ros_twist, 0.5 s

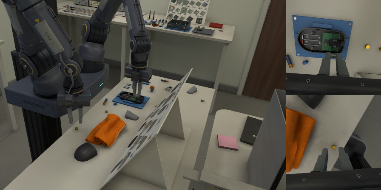R 251 -264 849, 0 0 -100, -86 -51 0, 24. L 382 24 862, 0 -1 -100, 100 2 0, 12. Base. Camera 725 -910 1413, -28 83 -49, 93 36 7

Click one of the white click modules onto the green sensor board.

right_twist: {linear: {x: 0.000, y: 0.000, z: 0.000}, angular: {x: 0.00, y: 0.00, z: 0.00}}
right_gripper: {position: 0.024}
left_twist: {linear: {x: 0.002, y: 0.007, z: -0.031}, angular: {x: 0.00, y: -0.01, z: -0.01}}
left_gripper: {position: 0.000}
cmd_vel: {linear: {x: 0.000, y: 0.000}, angular: {z: 0.000}}
